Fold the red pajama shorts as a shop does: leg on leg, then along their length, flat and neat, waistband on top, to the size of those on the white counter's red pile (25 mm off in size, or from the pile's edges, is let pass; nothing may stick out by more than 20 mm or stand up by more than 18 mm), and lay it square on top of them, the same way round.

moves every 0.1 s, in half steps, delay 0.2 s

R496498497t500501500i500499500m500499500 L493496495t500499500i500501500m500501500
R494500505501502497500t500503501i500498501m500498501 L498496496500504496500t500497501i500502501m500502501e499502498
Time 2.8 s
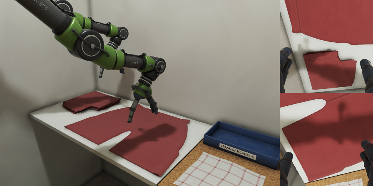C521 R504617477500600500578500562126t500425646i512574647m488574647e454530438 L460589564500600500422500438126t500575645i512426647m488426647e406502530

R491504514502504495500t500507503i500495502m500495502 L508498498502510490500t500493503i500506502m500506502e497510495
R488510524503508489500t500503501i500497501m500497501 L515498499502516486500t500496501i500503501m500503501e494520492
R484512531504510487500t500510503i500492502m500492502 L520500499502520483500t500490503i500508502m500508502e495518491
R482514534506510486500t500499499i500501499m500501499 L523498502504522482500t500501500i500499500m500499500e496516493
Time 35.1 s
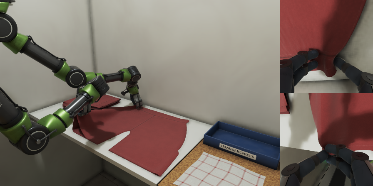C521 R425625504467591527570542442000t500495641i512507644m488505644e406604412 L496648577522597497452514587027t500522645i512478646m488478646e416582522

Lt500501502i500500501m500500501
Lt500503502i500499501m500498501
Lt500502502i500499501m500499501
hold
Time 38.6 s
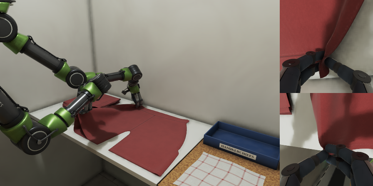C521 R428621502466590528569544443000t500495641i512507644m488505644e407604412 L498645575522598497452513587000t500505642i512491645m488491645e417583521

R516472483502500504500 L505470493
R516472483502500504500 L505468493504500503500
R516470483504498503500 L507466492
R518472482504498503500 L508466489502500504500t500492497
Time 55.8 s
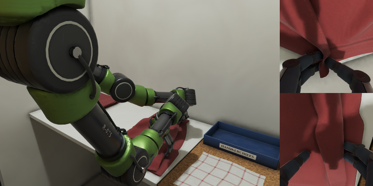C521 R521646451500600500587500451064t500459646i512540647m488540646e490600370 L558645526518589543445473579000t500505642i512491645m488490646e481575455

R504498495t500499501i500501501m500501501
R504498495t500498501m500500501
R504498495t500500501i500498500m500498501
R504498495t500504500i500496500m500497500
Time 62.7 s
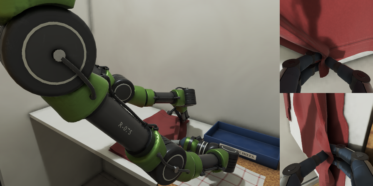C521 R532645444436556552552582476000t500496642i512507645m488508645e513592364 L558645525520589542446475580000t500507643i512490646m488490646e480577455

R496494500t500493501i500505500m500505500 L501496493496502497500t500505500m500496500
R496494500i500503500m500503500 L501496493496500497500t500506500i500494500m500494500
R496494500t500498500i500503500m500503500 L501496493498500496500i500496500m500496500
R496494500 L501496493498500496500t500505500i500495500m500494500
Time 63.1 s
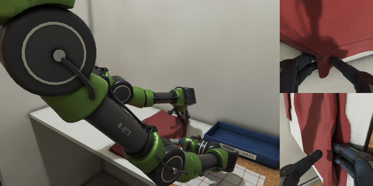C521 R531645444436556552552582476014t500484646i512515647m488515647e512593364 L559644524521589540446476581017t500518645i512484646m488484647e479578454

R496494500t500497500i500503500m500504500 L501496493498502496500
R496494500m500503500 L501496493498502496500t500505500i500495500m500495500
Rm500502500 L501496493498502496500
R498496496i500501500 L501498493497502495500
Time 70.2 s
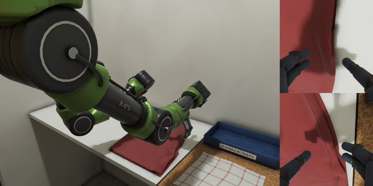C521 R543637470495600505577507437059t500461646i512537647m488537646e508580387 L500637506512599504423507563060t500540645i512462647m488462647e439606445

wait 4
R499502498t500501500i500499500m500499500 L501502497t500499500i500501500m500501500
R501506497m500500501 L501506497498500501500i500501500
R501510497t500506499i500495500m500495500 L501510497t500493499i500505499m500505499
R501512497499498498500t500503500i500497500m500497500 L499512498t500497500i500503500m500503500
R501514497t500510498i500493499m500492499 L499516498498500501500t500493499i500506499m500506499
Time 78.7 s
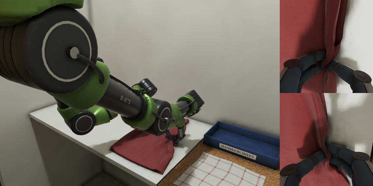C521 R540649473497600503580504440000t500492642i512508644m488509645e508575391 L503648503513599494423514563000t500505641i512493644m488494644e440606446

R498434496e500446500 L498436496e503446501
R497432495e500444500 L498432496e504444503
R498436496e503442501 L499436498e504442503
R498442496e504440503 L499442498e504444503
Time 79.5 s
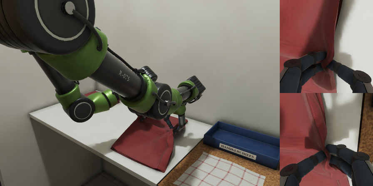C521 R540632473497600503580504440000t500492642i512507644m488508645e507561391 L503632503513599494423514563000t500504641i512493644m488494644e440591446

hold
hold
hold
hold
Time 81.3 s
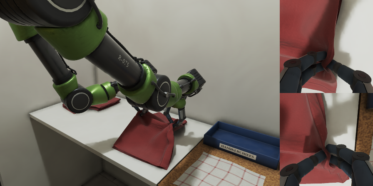C521 R540626474497600503580504440000t500492642i512507644m488508645e507557392 L503626504513599494423513563000t500504641i512493644m488494644e439583448

R538496438500510500500 L550496452501510497500 B501507521
R543496435500510500500 L555496449500510500500 B501508522
R546498432500512500500 L558498447500510500500 B500508522
R548498431499512498500 L559498445500512500500 B501508523
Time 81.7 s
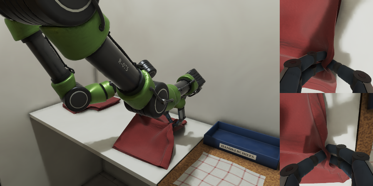C521 R539626475497600503580504440000t500492642i512507644m488508645e505563392 L502626504513599494423514562000t500504641i512493644m488494644e437582450

R547498426499512498500 L560498442500512500500 B501509524
R549498425499512498500 L562498441500512500500 B501509525
R549498425500512500500 L563498443500512500500 B501509525
R549498425500512500500 L564496440499512498500 B501509525
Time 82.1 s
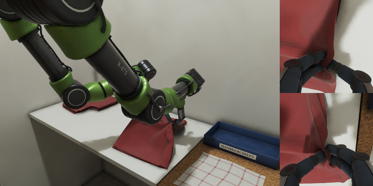C521 R539626475497600503580504440000t500492642i512507644m488508645e503568393 L502626504513599494423513562000t500504641i512493644m488494644e435580452

R551498424500512500500 L564498440499512498500 B501509524
R550498427500512500500 L562498441499512498500 B501509524
R548498428500512500500 L559496445502512499500 B501509524
R546498432500512500500 L558498446500512500500 B501508523
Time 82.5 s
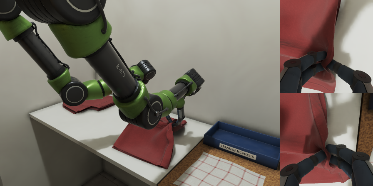C521 R539626475497600503580504440000t500492642i512507644m488508645e501572394 L502626504512599494422513562000t500504641i512493644m488494644e433578455

R543498435498510501500 L555496449500512500500 B500507521
R540498439500510500500 L551498451500510500500 B500507520
R538498442499508498500 L549498455500508500500 B501507518
R534498449499508498500 L544498459499508498500 B501506517
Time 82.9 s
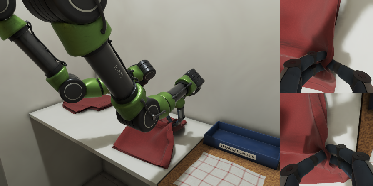C521 R539626475497600503580504440000t500492642i512507644m488508645e499575396 L502626504512599494423513562000t500504641i512493644m488494644e432576457

R533498454499508498500 L540498464499508498500 B501505515
R528498459498508501500 L535498468 B500505513
R522496464500506500500 L528496472500506500500 B500504511
R518498470500504500500 L522498477 B500503509
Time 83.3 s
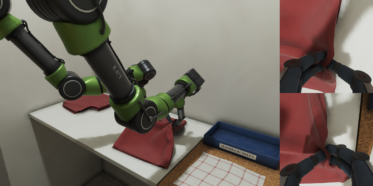C521 R539627475497600503580504440000t500492642i512507644m488508645e498577398 L502626504513599494423514562000t500504641i512493644m488494644e431573458

R513498477 L516498483500504500500 B501502507
R511498486500502500500 L511498487 B501502504
R505498493 L505498493
hold
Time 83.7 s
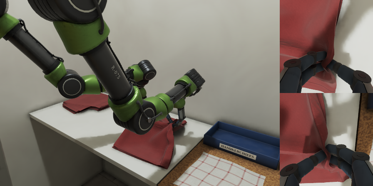C521 R539626474497600503580504440000t500492642i512507644m488508644e497578398 L502626504513599494423514562000t500504641i512493644m488494644e431572459

hold
R496498497
L497498499
hold
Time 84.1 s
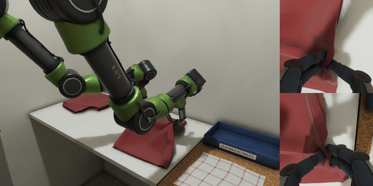C521 R540626474497600503580504440000t500492642i512507644m488508644e497578398 L503626504513599494423514562000t500504641i512493644m488494644e431572459

hold
R496492497502502499500 L497492499503502496500
R495484496506502499500 L497486499504502491500
R495476496508502498500 L497480499507502487500
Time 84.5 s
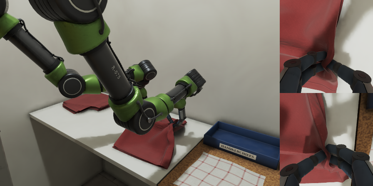C521 R540627474497600503580504440000t500492642i512507644m488508644e497578398 L503626503513599494423514562000t500504641i512493644m488494644e431571459

R496472497508500498500 L497474499507500487500
R496470497508500498500 L496470500507500487500
R497468499508500498500 L497468499507500487500
R499468498508502498500 L497466499507500487500
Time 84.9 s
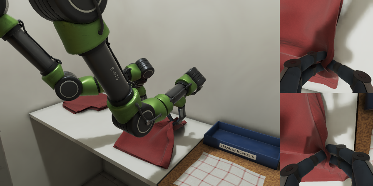C521 R540624473498600506579506439000t500492642i512507644m488508644e496579397 L503624503518598497424516563000t500504641i512493644m488494644e428574457

R499464498508500498500 L495466498507500487500
R499464498509500500500 L495464498507498487500
R496462497509500500500 L495464498507498487500
R496462497509500500500 L496462497506498490500
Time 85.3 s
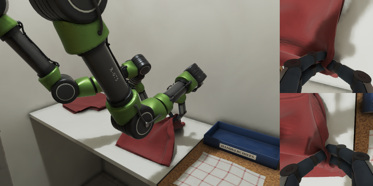C521 R540619473499599511579508439000t500492642i512507644m488508644e495580395 L503619504525597501425519564000t500504641i512493644m488494644e425576456

R496462497507500501500 L497462499506500490500
R499460498507500501500 L497462499506500490500
R499460498509500500500 L497462499506500490500
R499460498510500502500 L496462497506500490500
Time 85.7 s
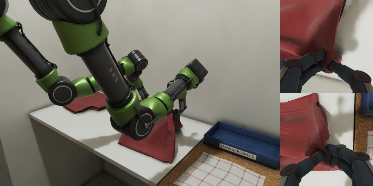C521 R540612473498599516579511440000t500492642i512507644m488508644e495580394 L503612504532595505426521564000t500504641i512493644m488494644e423578454

R497460499510500502500 L496460497504500491500
R497460499509500504500 L496460497504500491500
R499460498508500503500 L497460499504500491500
R499462498509500504500 L497462499505498493500
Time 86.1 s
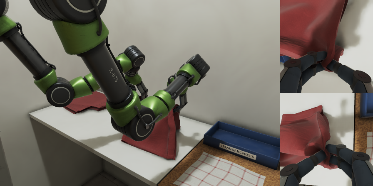C521 R540606473497598521579515441000t500492642i512507644m488508644e496580394 L503606503537593508427523565000t500504641i512493644m488494644e421579453

R498462496511500503500 L497464499504498494500
R496462497512502505500 L497462499504500494500
R496462497510502506500 L498462501
R496464497511502508500 L497462504503502496500
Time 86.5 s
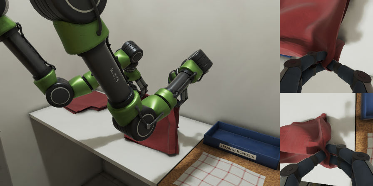C521 R540600473495596527579520442000t500492642i512507644m488508644e497580393 L503600504540591511428525565000t500504641i512494644m488494644e421579453

R496464497511502508500 L498464505503504496500
R496466497511504508500 L499466507503506496500
R495466498512506510500i500481490 L501466506502508499500
R492468497512508510500 L502468508502508499500
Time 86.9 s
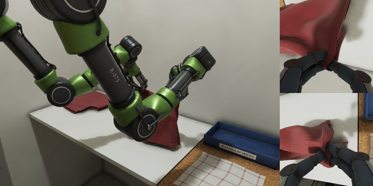C521 R540594473491594532577527442000t500492642i512507644m488508644e497580393 L503594504543590511429525566000t500504641i512494644m488494644e421578454

R492470497513510511500 L503468510500510500500
R492470497513510511500 L503470514500510500500
R490470498514512513500 L504470516499512503500
R489474497514512513500 L505472518499514503500
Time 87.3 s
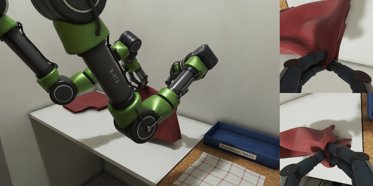C521 R539590473488592538573534441000t500492642i512507644m488508644e498580391 L504590505543589510432525569000t500504641i512494644m488494644e423577455

R487476497515514512500 L506474517500516504500
R487476497515514512500t500523486 L507474519500518504500
R486478498516516514500 L507476519498518505500
R485478497516516514500 L508478520498518505500
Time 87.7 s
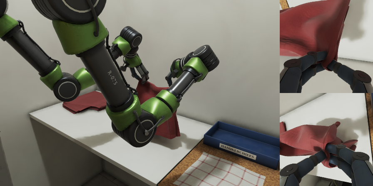C521 R537585473484587547565545439000t500492642i512507644m488508644e496582389 L505585509542590506438524575000t500504641i512494644m488494644e426575458

R485482497516518514500 L511480521498520505500
R483484498518518513500 L511482521499520507500
R482486500518518513500 L512482523499522507500
R480486501518520513500 L512486523500522509500
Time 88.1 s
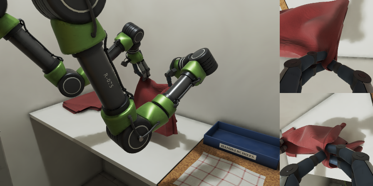C521 R535582473483581556555556437000t500492642i512507644m488508644e493584385 L507582512540592500446523581000t500504641i512494644m488494644e429572461

R482488500518520513500 L513486520500522509500
R487492500514514509500 L509492513
R490496498 L504494507499508503500
R495496498
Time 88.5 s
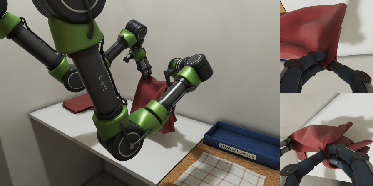C521 R533580474483574565545564438000t500492642i512507644m488508644e487586380 L509580515535594496454521586000t500504641i512494644m488494644e433568465

hold
hold
hold
hold
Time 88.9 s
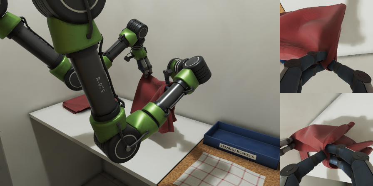C521 R532579474484572568541567439000t500492642i512507644m488508644e485587379 L510579516534594494457521588000t500504641i512494644m488494644e434567466

R496498500 L496496500
L493496499
hold
R496496500
hold
L497498499
hold
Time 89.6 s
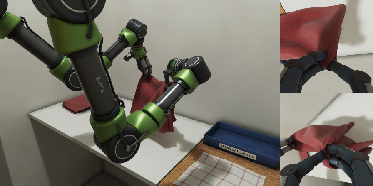C521 R532579474484572568541567439000t500492642i512507644m488508644e485587379 L510579516534594494457521588000t500504641i512494644m488494644e434567466

hold
R491496500506508504500 L504496507500508504500
R485496501513514507500 L510494515501516506500
R479496502516520510500 L515492521500524509500
R477496503519522511500 L515494521500526509500
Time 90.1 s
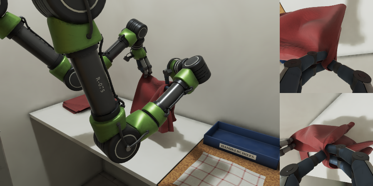C521 R532579474484571568541568439000t500492642i512507644m488508644e484587378 L510579516533594494458521588000t500504641i512494644m488494644e434566466

R477498503518522509500 L515494521501526511500
R475498504518524509500 L517498520501526511500
R474500507518524509500 L519496519503526510500
R472500507518524509500 L519498519502528508500
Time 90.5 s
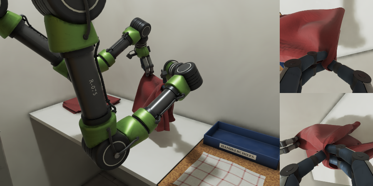C521 R529579475489563576530576442000t500492642i512507644m488508644e476589373 L513579520527596490469519593000t500504641i512494644m488494644e438562469

R473500509517524507500 L519496519502528508500
R472498507516524505500 L519498519502528508500
R473498509516524505500 L520498517504526507500
R473500509514524506500 L522498516504526507500
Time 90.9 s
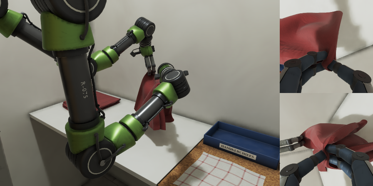C521 R525579476497555583518582446000t500493642i512507644m488508644e468590367 L516579523519597487483517597000t500504641i512494644m488494644e441557472

R472500512513524504500 L521498514504526507500
R472498512513524504500 L521496514504528507500
R473498514513524504500 L520496512504528507500
R473498514513522503500 L520496512503528505500
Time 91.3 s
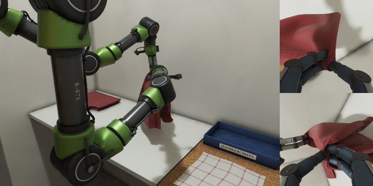C521 R521579478507548587508587451000t500493642i512507644m488508644e461590360 L520579526512598486497515599000t500504641i512494644m488494644e444552474

R474498515511522503500 L519498511503526505500
R472500516509522504500 L519498511504526503500
R475498517508522503500 L516498510504524503500
R474500515506522504500 L517496507504524503500
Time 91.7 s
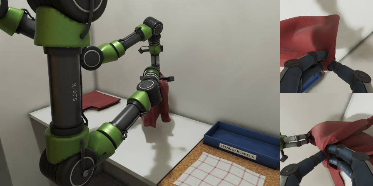C521 R518579481517543589500590457000t500493642i512507644m488508644e459589355 L523579529506599485513514598000t500504641i512494644m488494644e447548476

R475500517505522504500 L517496507502524504500
R475498517505522504500 L516498505502524504500
R478494518505522504500 L514496506501524502500
R478496518502520504500 L514498506503522501500
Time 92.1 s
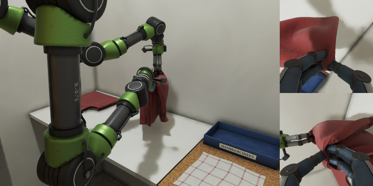C521 R515579484527540588494592460000t500493642i512507644m488508644e459589352 L526579530502599486524513596000t500504640i512494644m488494644e450544477

R478498518498518505500 L513496504503522501500
R478500518496518506500 L513496503501520502500
R480498517495518507500 L513498503500520500500
R481498516495516507500 L511498503500518500500m500519490
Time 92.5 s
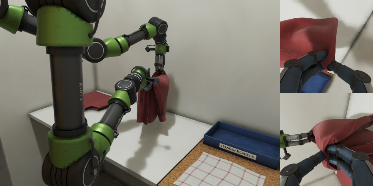C521 R511579487537539584486592463000t500493642i512507644m488508644e462589352 L529579532499599487538512592000t500504640i512494644m488494644e451540478

R483498515495514507500 L510498502500518500500
R483498515495514507500 L510496502500518500500
R485498514495512507500 L509498500500516500500
R485498514495512507500 L507496501500514500500
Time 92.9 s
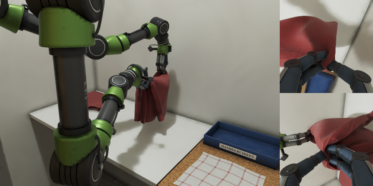C521 R509579490543543580479590462000t500493642i512507644m488508644e464589356 L532579532497599487547513587000t500504640i512494644m488494644e453537479

R487496514496510509500 L504496500500512500500
R488498511496510509500 L504496500500512500500
R489496510496508509500 L504498498500512500500
R490498507496506509500 L504498498500510500500
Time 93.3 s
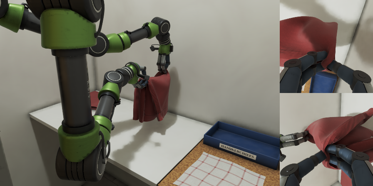C521 R507579492546548574472588461000t500493642i512507644m488508644e465590361 L534579533495599488555513582000t500504640i512494644m488494644e453535480

R492498506496504509500 L502498499499508498500
R494498505496502509500 L502496499499506498500
R495496503496502509500
R496496502496500509500 L499496498498502501500
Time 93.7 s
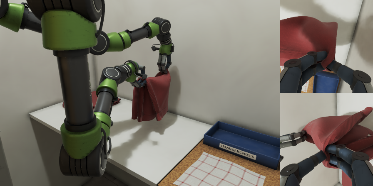C521 R505579494547552571466585460000t500493642i512507644m488508644e466590365 L535579533494599488560513579000t500504640i512494644m488494644e454533480

hold
hold
hold
hold
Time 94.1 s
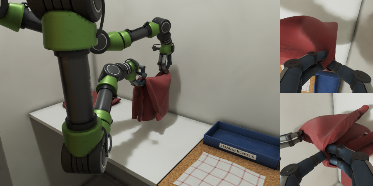C521 R505579495544556570461582458000t500493641i512507644m488508644e466590367 L535579533494599487561514578000t500504640i512494644m488494644e454532481

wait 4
R496504500 L497502499
R496510500498502501500 L496508500502502499500
R494516501496502500500 L495516503
R495520503496502500500 L494520505504500500500
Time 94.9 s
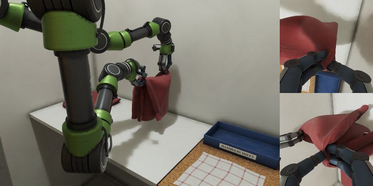C521 R505579495544557570461582458000t500493641i512507644m488508644e466590367 L535579533494599487561514578000t500504640i512494644m488494644e454532481

R493522504495502498500 L494524505504500500500
R494526505495502498500 L494526505506500499500
R492528506493502499500 L494528505
R491530505493502499500 L495528507505500497500
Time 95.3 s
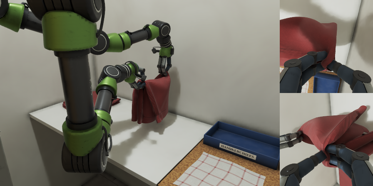C521 R504583496545558568461581456000t500493641i512507644m488508644e466590367 L535583534494599489562513578000t500504640i512494644m488494644e454533481

R491530505494504501500 L495528507
R493530504494504501500 L492528506504500500500
R494526505496502500500 L494526505504500500500
R493526504495502498500 L494524505504500500500
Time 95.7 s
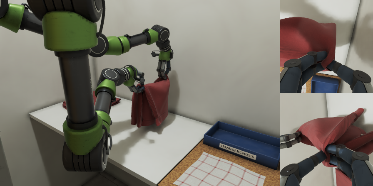C521 R503588497546561564460579454000t500493641i512507644m488508644e466590369 L534588535495599491562510578000t500504640i512494644m488494644e453536480

R493522504495502498500 L496520505
R495518503 L495516503504500498500
hold
L496504500
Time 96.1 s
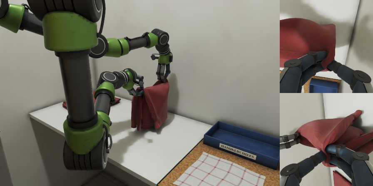C521 R503593497547563562460578452000t500493641i512507644m488508644e466590370 L534592536494600493562509578000t500504640i512494644m488494644e452537480

hold
hold
hold
hold
